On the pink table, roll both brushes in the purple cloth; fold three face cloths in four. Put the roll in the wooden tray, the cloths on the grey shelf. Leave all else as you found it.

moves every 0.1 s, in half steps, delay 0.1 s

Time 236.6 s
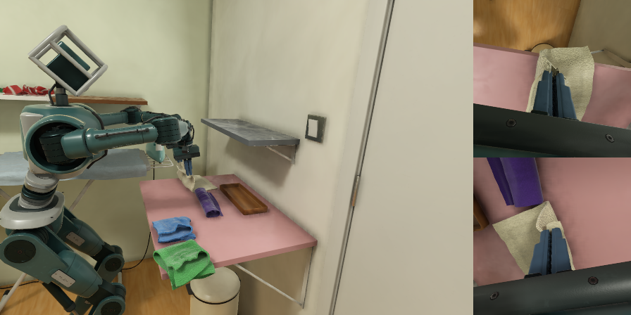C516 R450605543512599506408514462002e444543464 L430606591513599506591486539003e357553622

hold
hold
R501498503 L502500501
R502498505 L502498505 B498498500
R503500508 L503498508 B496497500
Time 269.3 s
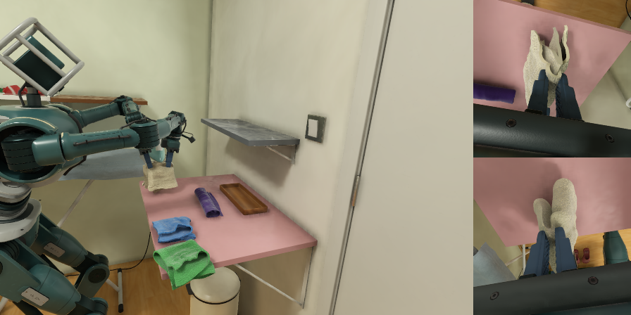C516 R426595540482598503538510408010e427547465 L409596534520596519458491590011e362536589

R502504495505500502500 L502504495505498502500
R505510489509502504500 L505510489509498504500
R508516482513502506500e523510458 L508514482513496506500
R510518478516502507500 L508516477515496507500
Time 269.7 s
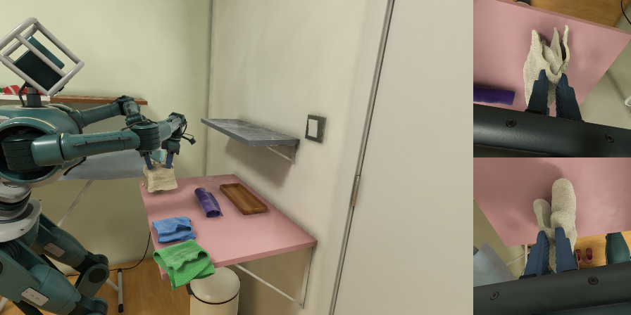C516 R427597538480598508537515408009e430548459 L410598532517595525457484589011e367536584

R512518474516502507500 L510518474515496507500
R512518473516504507500 L511520472515496507500e544498447
R512516474516504507500 L511518472513496506500e539498447
R512516473515502507500 L511514472513496506500e536502448
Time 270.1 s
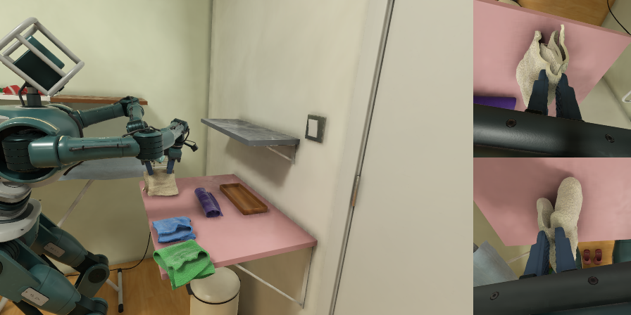C516 R429601533475595520534528410009e435553447 L412602526512593536455473585011e376536573

R512516473513502506500 L512514473513496506500e534506449
R512518473513502506500 L513516471513496506500e532508449
R512518474513502506500 L511518472511496505500e527506449
R512518474513502506500 L510520474509496504500e524508452
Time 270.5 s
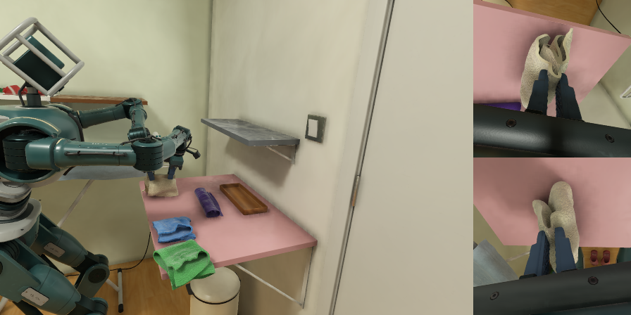C516 R432605527472592528532537413009e437558437 L415606520507589545454463581011e383537562

R512520474511502505500 L510520474509498504500e522516455
R512522474509502504500 L510522474507498503500e520520461
R511524476507502503500 L512524474507498503500e518518460
R511524476508502501500 L511524476507498503500
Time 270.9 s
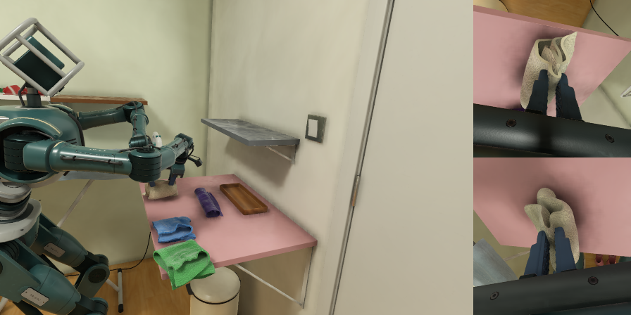C516 R434609521469589534529543415009e438562428 L417610514504586550453457577011e387541553

R511524476507502503500 L509524475507498503500
R512524474509502504500 L510524474505498502500
R512524474 L510524474504498502500
R511524476505500502500 L512524474504500502500
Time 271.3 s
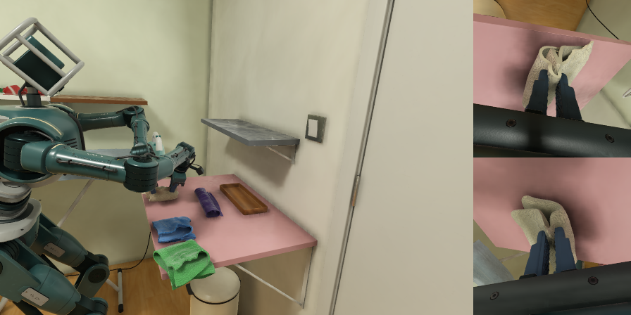C516 R437614515468586539528548417009e437566421 L419616509501584554453453575011e390545544

R511524476 L511524476504500502500
R511524476504502502500 L511524476
R509520480 L507520479502498501500
R507514485504500502500 L505514485
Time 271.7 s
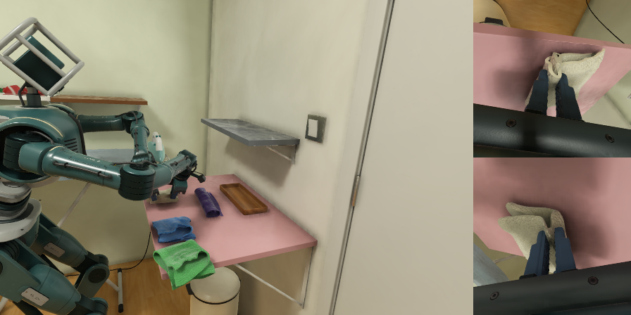C516 R439619511467585541527550418009e436570416 L422621504500583556453451573011e392550537

R503508493
L501502498
hold
hold
R499502502500502500510 L499500502499500502510
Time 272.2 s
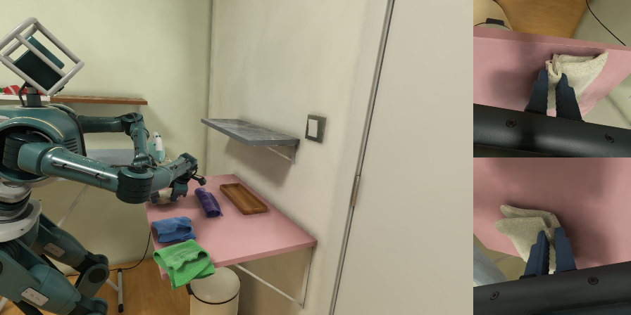C516 R439620510467585542527551418009e436570415 L422621503500583556453450573011e392550536

R500500504500500500516 L497500503499500502514
R500498504500500500500 L497498503500500500500
R498498505500500500514 L498496505500500500511
R498496505e503488503 L498496505
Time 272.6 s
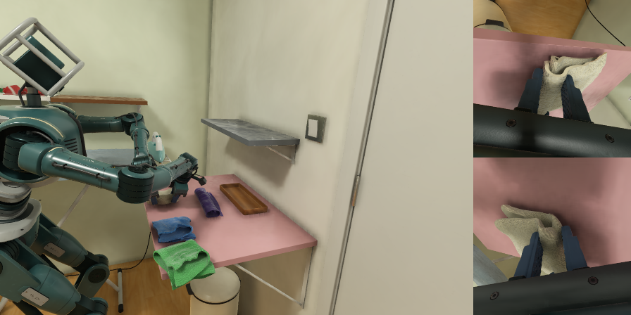C516 R439620511467585542527551418034e436570415 L422621504500583556454450573034e392550537

R498496505e503488503 L498498505
Re501496503
hold
hold
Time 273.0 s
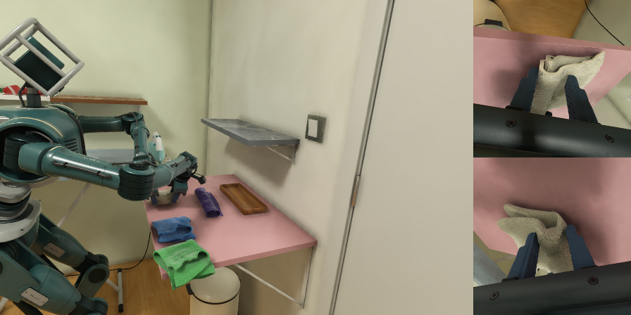C516 R439619511467585542527551418036e436569416 L421621505500583556454450573036e392550538

L500500500
R501498498 L501498498
R506488492 L501486487
R512474483 L502474477
R516462479498502499500 L501464474500502500500
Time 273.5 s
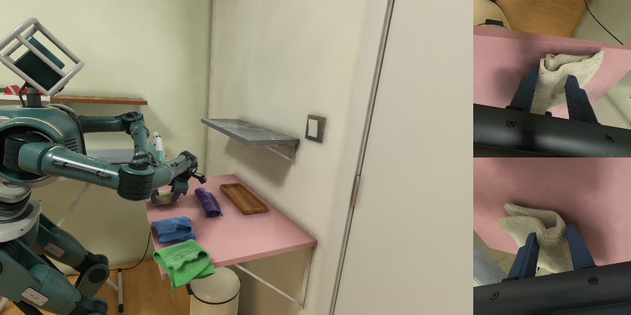C516 R440617509467585542527551418036e436568415 L421618502499583556454450573036e392549536

R515458481494506499506 L502458477496508500506e498472490
R512462488487514499500 L500460496490518502500
R507470494481520498510 L496466514485526504510
R504474500477522498500 L493472530482530505500
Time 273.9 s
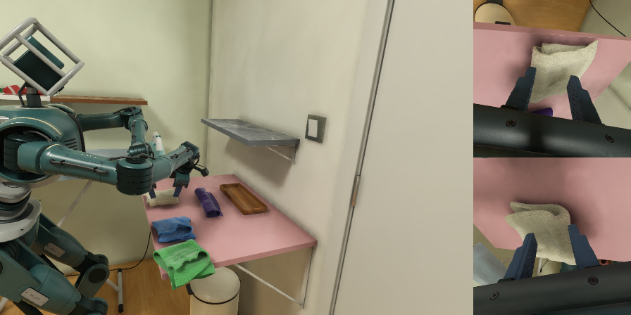C516 R443609506472588537519543412046e437562414 L421609501505587550464455582047e390543540

R503478499475524497505 L492474538482530505505
R503482497475524497500 L492478542482532505500
R503486497477524498504 L491482544485532504504
R504490495478526499500 L490488542485532504500
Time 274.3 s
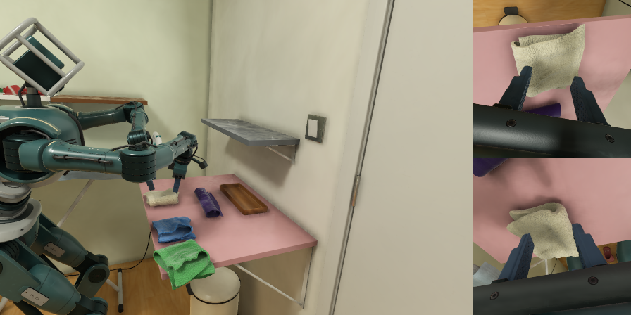C516 R443605506478594526505528404055e438557418 L420605508511592538484464592056e387540553

R503494497479526497503 L493494536484530506503
R503498497483528499500e500478515 L495500535489532506500
R502500501487530499503 L497502536495534506500
R504500500490532498500 L500500535496534505500e472498542
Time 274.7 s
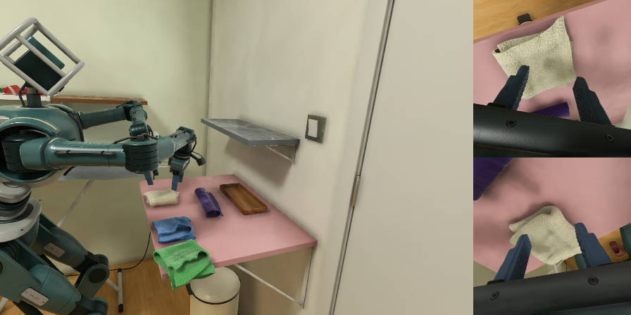C516 R444604506484597516482513403061e438551423 L418604517515596525512473596059e379540571

R504502502490532498500 L500500535496534505505
R504500502490534498500 L501502536496536505500
R502500501490532498505 L502502534495536506503
R502500501490532498500 L506500531495534506500
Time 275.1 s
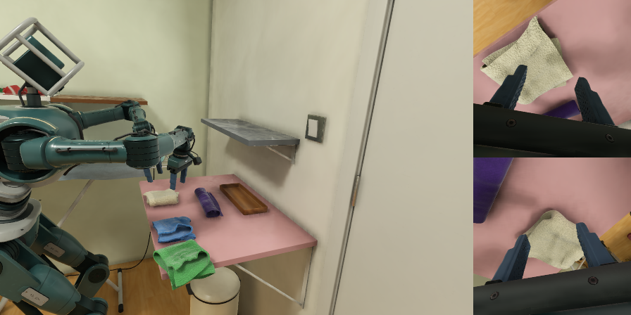C516 R445604506489599512459507409066e438549425 L418604525517597517538478590067e372541580

R502500501488532497503 L508502530496536505503
R502500501488534497500 L510502526496536505500
R501500503490534498503e498486514 L512502521496536505503
R501500503494534495500 L517502516497534507500
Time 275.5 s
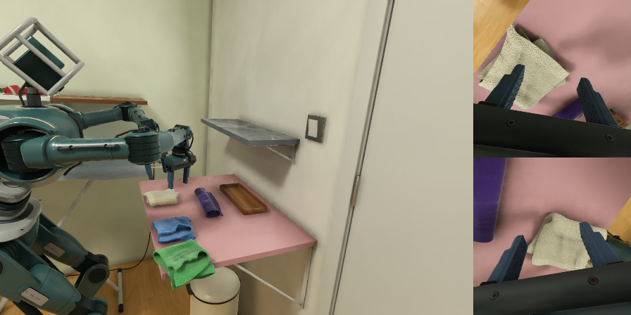C516 R445604506493600506437501422072e437547428 L420605530517598508561483577073e367544586

R498502504496534494503 L520502514499534508503
R497502503497534492500 L523502513500536509500
R494502504497534492503 L523502513500536509503
R489502504499534493500e498486505 L525504513500534509500e509500491
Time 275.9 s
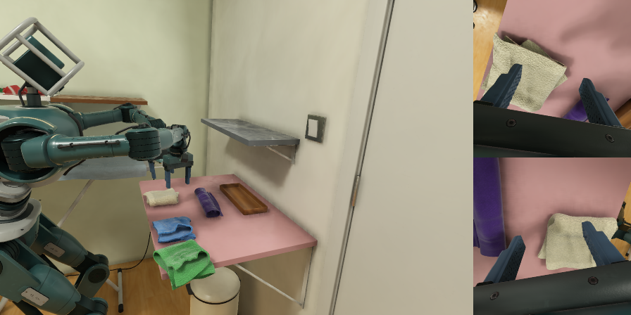C516 R444604507500600504420503441078e437545430 L425605533511599504580489559079e368545586

R489504504500534491500 L528504515500534509500
R492502503499528493500 L525502513501528507500
R495502502500520496500 L516502509502520505500
R496502500499510497500 L509500504
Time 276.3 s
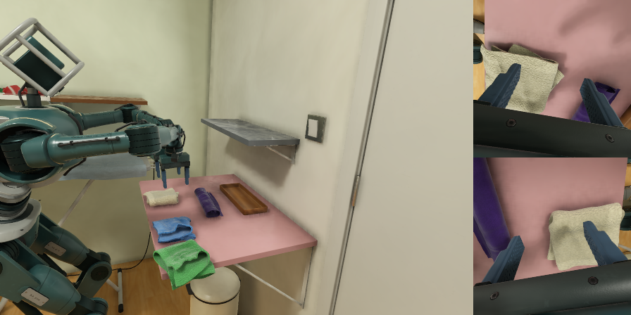C516 R443605507506600503409507459078e437543431 L430606536506600503591493541079e370546584

L504500500500504500500
R500500500500500500500 L500500500
hold
hold
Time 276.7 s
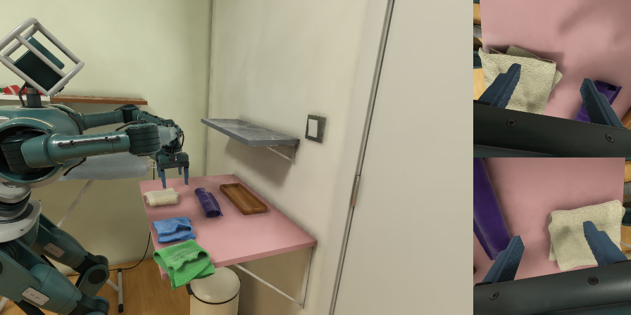C516 R442605507507600503409507460078e437543431 L430606536506600502592493540079e370546584

B504496500
B512488500
B520480500
B525474500
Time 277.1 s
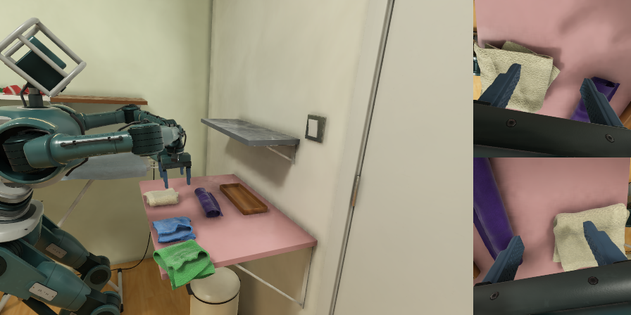C516 R448605505507600503409507460078e443543429 L436606534506600502592493540079e376546581

B529470500
B530470500
B529471499
B524475499
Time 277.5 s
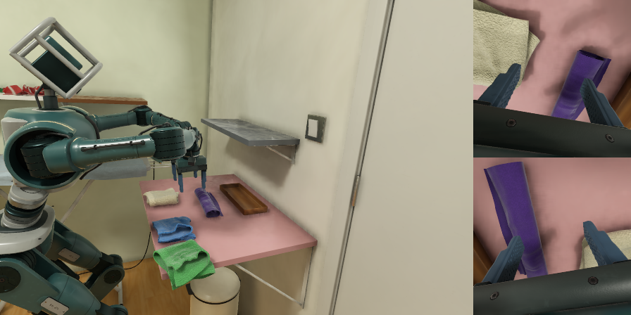C516 R465605498506600503409507460078e459543422 L453606527506600502592493540079e393546574

B517482500
B510490500
hold
hold
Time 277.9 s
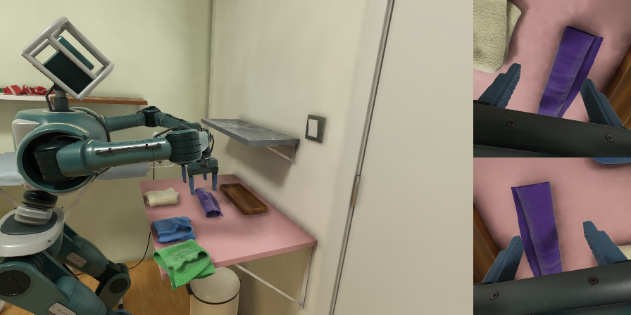C516 R472605495506600503409507460078e466543419 L460606524506600502592493539079e400546572

hold
hold
hold
hold
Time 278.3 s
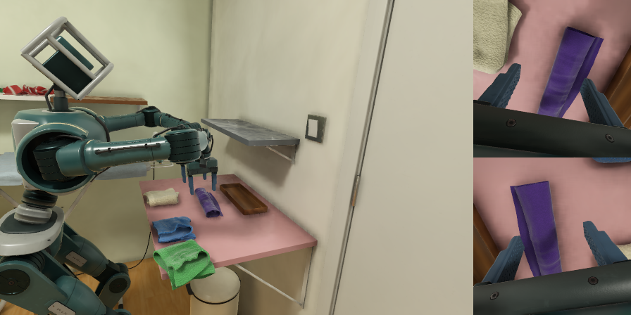C516 R472605495506600503409507460078e466543419 L460606524506600502592493539079e400546572

R505506502499500502500 L509506504499500502500
R513512506498500504495 L519514506498500504494
R519522506498500505500 L527524508498500505500
R521530507498500505490 L532532512498500505495
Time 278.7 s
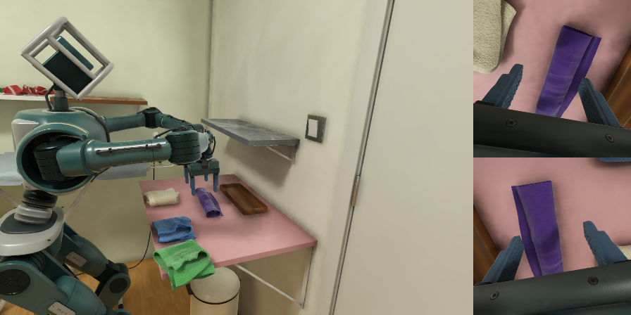C516 R474608496504600502408504460073e466545421 L463608525504600501592496540073e402548570

R518536508498500505500 L530536511498500505500
R516538507497500507500 L523540508497498507500
R509540504498500505500 L514542504498500505500
R505544502498500505500 L507546503500500504500
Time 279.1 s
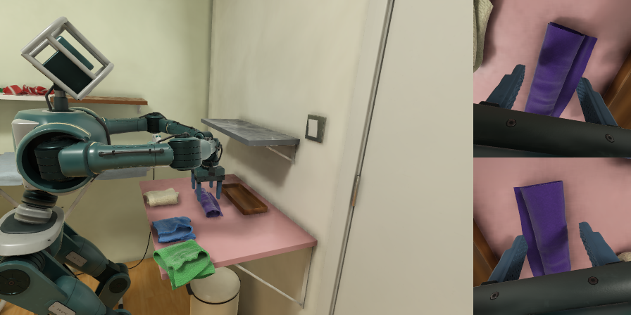C516 R477616498499600499408499460068e466551425 L468617527499600499592502540069e405554566

R502544501 L504544502500500504500
R502540501499500502497 L502540501498500504497
R500530500 L500530500
R498520499e499504502 L500520500
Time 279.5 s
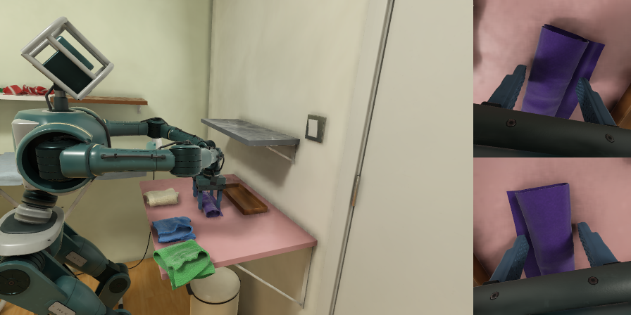C516 R478624498497600498408497460065e466555426 L469625528496600499592504540066e406558565

R500510500 L500512500
R500506500
hold
hold
R496504498 L496504498
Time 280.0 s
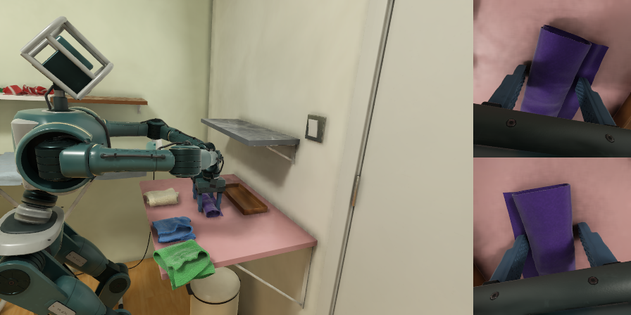C516 R478625498498600499408497460065e466555426 L469626528497600499592503540066e406559565

R493504497 L491504496e496492505
R487504494 L485504493
R484504493 L482504492
R482504492 L479504493
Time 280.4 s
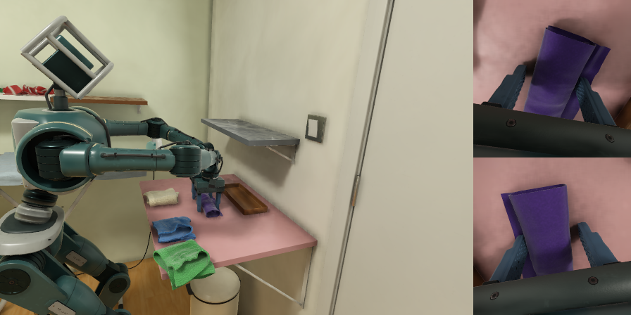C516 R476625497498600499408498460065e466555425 L467627527497600499592503540066e406558566

R483504490 L479504493
R483504490 L477504492
R482504492 L478504490
R482504492 L479504493
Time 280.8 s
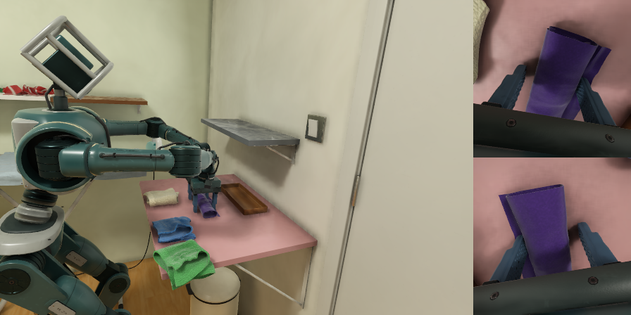C516 R473625496498600499408498460065e467555423 L463627525497600499592503540066e404558568

R482504492 L479504493
R485504493 L482504492499500502500
R489504495 L487504494
hold
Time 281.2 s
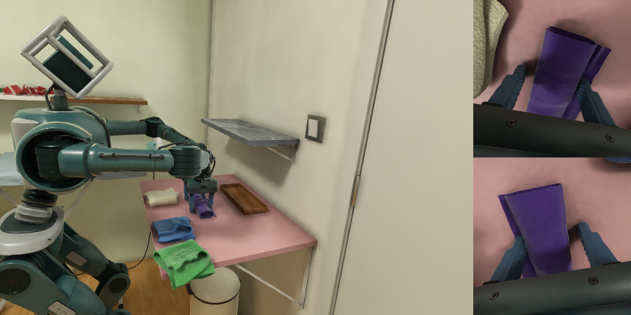C516 R470625495498600499408498460065e467554422 L459627523498600499592503540066e403558569

L496502500
R499504497
hold
hold
R503496499 L502496501500500500500
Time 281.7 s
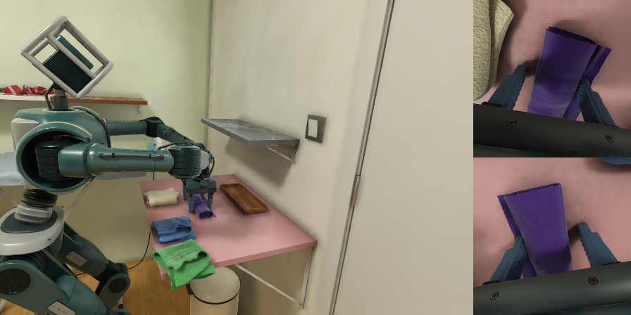C516 R469625494498600499408498460065e467554422 L459627523497600499592503540066e403558569

R506486501500500500496 L505486502501500498496
R505470502501500498500 L505468502
R501458503502500496493 L501456503501500498493
R498458499 L497458501502500496500
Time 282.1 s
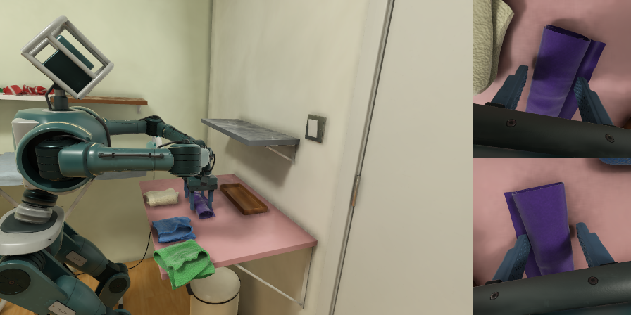C516 R470620495499600500408499460054e467552421 L460621524499600499592501540055e402555570

R495468498501500498488 L495470498501500498488
R489482495e498482495 L490482493e499484502
R485492493500500500484 L484494493500500500484
R480500491 L479498493
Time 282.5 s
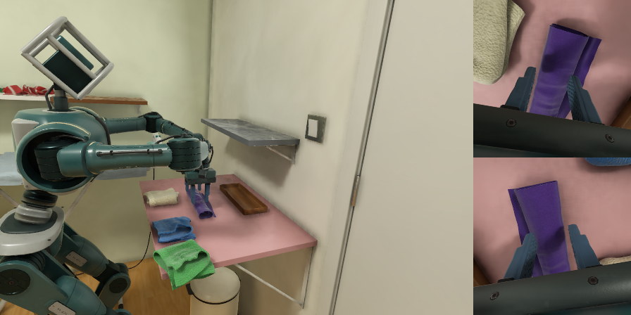C516 R468615494500600500408500460033e467548419 L457616523500600500592500540034e401552571

R476502489500500500492 L474502490500500500492
R476508489 L474508488
R478514490 L478516490
R487520494 L489520495
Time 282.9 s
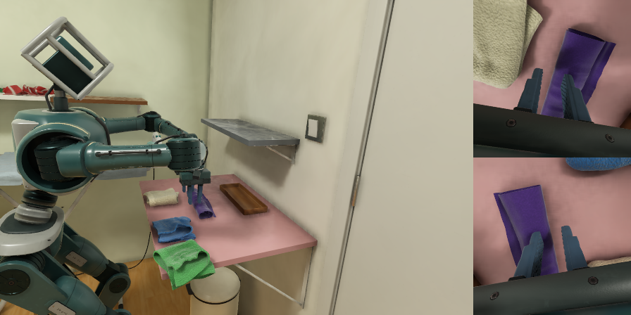C516 R463617491500600500408500460025e467549418 L452618520500600500592500540026e400552573

R496520498 L496520498
R500514500 L500514500
R500510500 L500508500
L500504500
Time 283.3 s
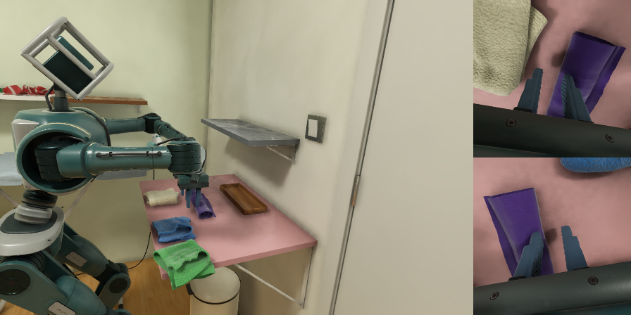C516 R463620491500600500408500460025e467550418 L452621520500600500592500540026e400554573

hold
hold
hold
R504504502 L505500502
R509504504 L511500505
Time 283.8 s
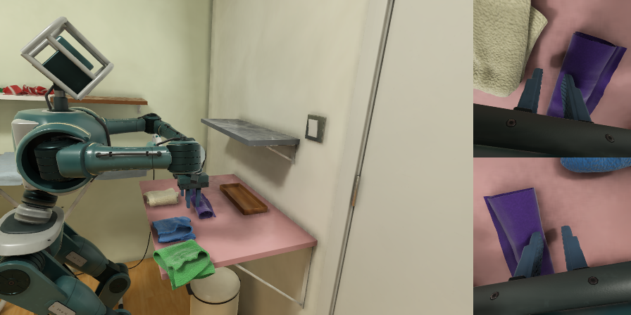C516 R463620491501600500408501460025e467550418 L452621520500600500592500540026e400554573

R516504507 L517500506
R520504509500500500500 L519500506
R522506510 L520500509501500498500
R523504508 L522500510
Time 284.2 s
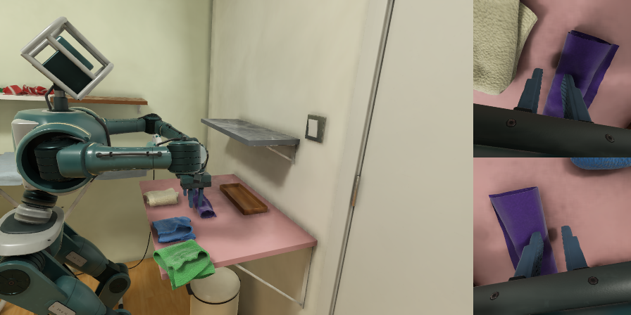C516 R466620493501600500408501460025e467551419 L455621522500600500592500540026e401554571

R523504508500500500500 L524500511
R525504509 L522502510
R525504509 L522500510
R522504510501500498500 L522500510501500498500
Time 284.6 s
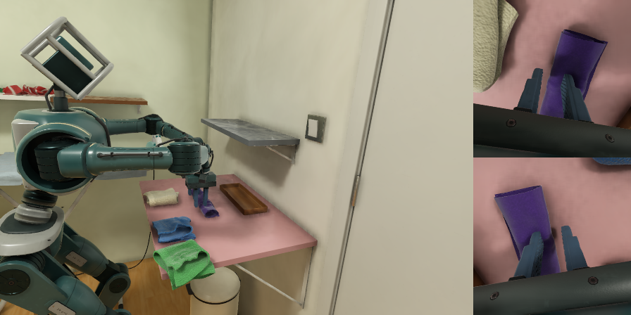C516 R471619495501600501408501460025e467552421 L460621524501600500592499540026e402555570

R522504510e499496513 L522500510e509496491
R524504511501500498500 L522500510502500496500e509492491
R525504509502500496500 L524500511502500495500
R525502509503500493500 L524500511503500493500
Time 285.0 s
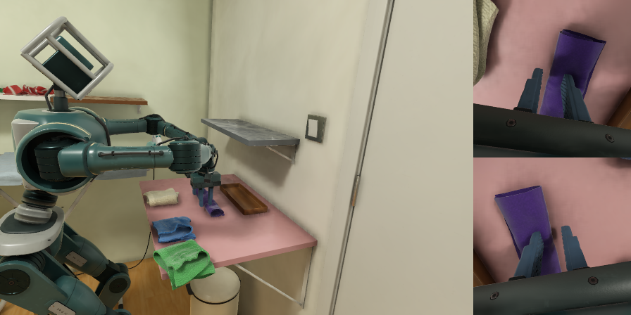C516 R476620497502600501408503460025e467551423 L465621526503600501592497540026e404554568

R526502512504500491500 L525498509503500493500
R526500512502500490500 L525498509503500493500
R524500511501500492500 L524498511504500491500
R524500511503500493500 L524500511504500491500
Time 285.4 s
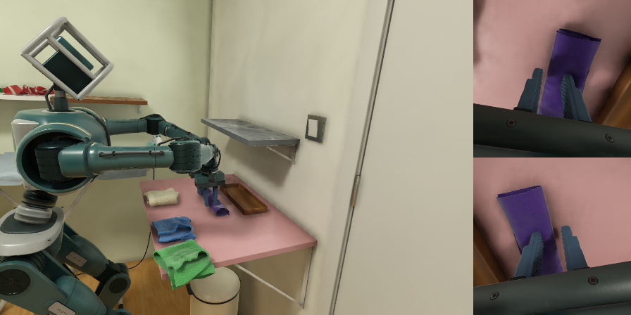C516 R481619499509600503409509460025e466551424 L470621528508600504591491540026e404554567

R524500511504500491500 L524500511504500491500
R526500512504500491500 L524500511503500493500
R526498512504500491500 L524498511503500493500
R524498511503500493500 L524498511504500491500
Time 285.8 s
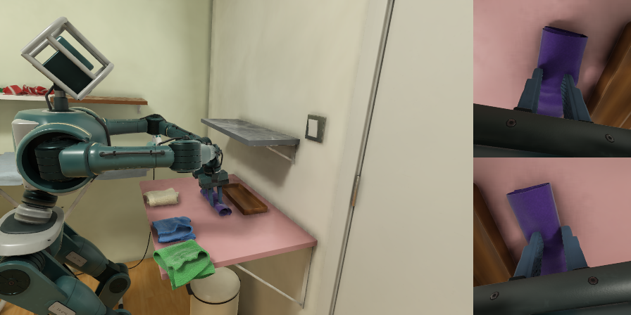C516 R486619502515599506409516461025e466552425 L475620530514599506591485539026e405554566

R524498511504500491500 L524498511504500491500
R522498510504500491500 L523498508501500492500
R518498508503500493500 L518498508503500493500
R513500506 L513500506502498495500
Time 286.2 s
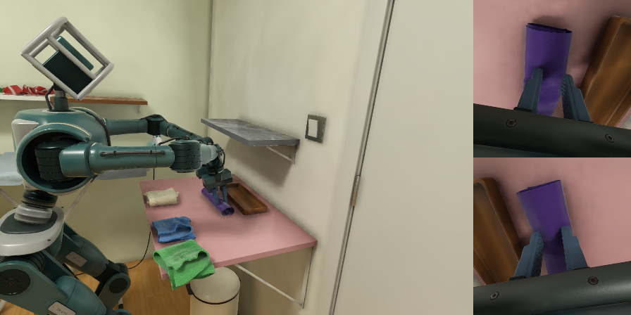C516 R491619504521597509411523461025e466552426 L480620533520598509590478539026e406555566

R507500503501500498500 L507500503
hold
hold
hold
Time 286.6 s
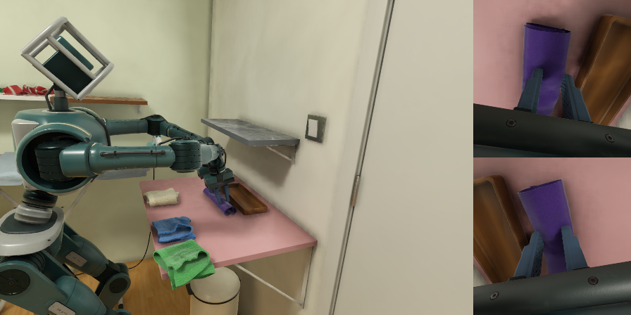C516 R492619504522597509411524461025e466552427 L481620533522597510589476539026e406555565

hold
hold
hold
R500502500
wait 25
R500500500500500500503 L500500500500500500503
R500492500 L500492500
R500486500500500500509 L500486500500500500506
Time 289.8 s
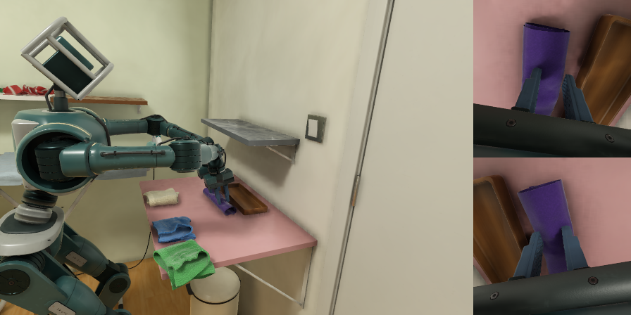C516 R492618504522597509411524461028e466552426 L481619533522597510589476539029e406554566

R500484500e499486497 L498484499
R500486500500500500512e499486502 L496488498500500500513
R500492500499500502500 L496492498499500502500
R500500500498500504516 L496498498498500504516
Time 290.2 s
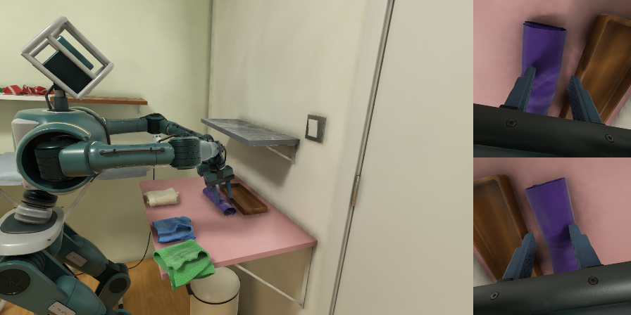C516 R492615504522597509411524461047e466549427 L481617533522597509589477539048e405553566

L496500498
R498502499499500502510 L495502498498500504509
R496500498499500502500 L495502498
R498500499499500502500 L496502498
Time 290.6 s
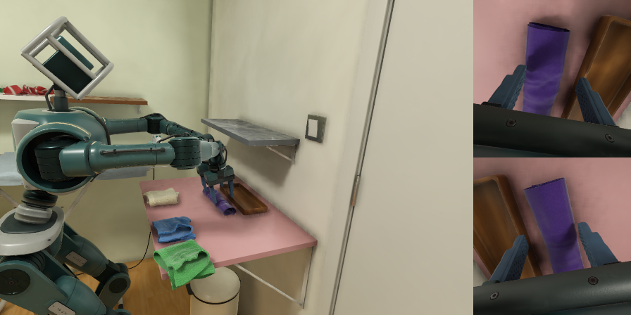C516 R492616504520598508410522461066e466550427 L480617533519598508589479540066e405553566

R500500500499500502500 L496500498
hold
hold
hold
R500508500498500504500 L500508500498500504500
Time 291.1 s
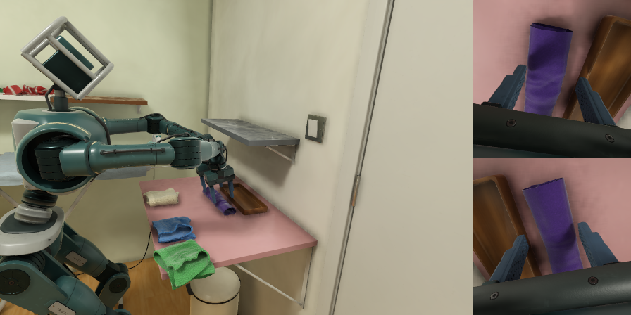C516 R492616504519598508410521461066e466550427 L479617532519598508589479539066e405553566

R500516500497500507500 L498516499497500507500
R500524500495500511500 L498524499495500511500
R500526500494500513500 L496526498494500513500
R498524499495500511500e496512514 L496524498495502511500e510508487
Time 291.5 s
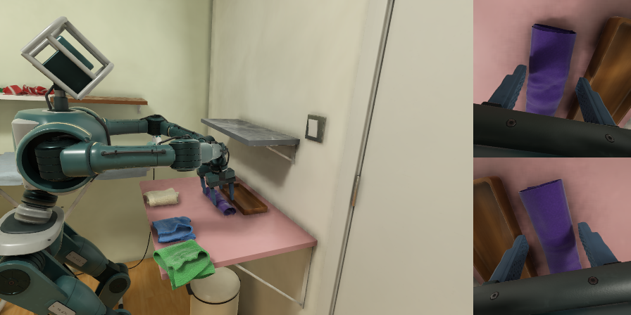C516 R492619504513599505409514461066e465553430 L479620532513599506590486540066e407556564

R498520499497500507500e498512510 L499522497496502509500
R500518500498500505500e499516508 L500518500497500507500
R500516500497500507500e498512510 L500516500497500507500
R500512500498500505500 L500512500498500505500
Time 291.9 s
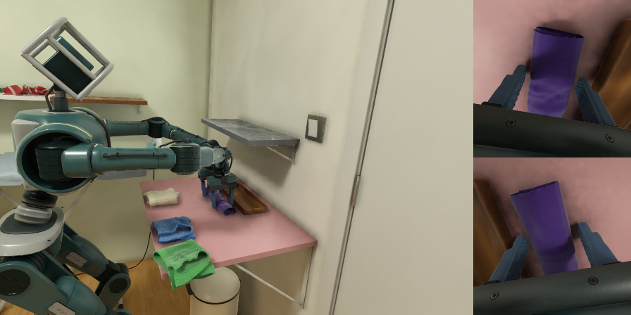C516 R492624504507600503409507460066e465556433 L479625532506600503591493540066e409558561

R500506500498500504500 L500506500498500504500
R500502500 L500502500
hold
hold
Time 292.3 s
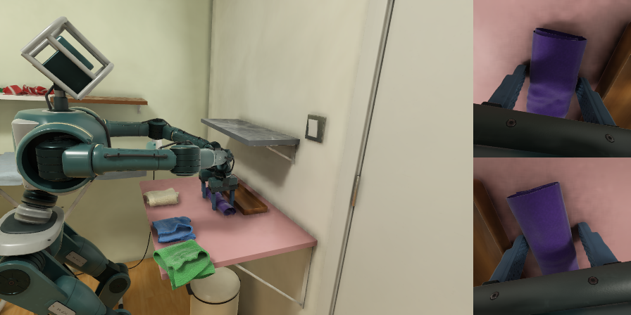C516 R492625504504600502408505460066e465557433 L479626532504600502592496540066e409558561

hold
R500500500500500500495 L500500500500500500496
R498500499
hold
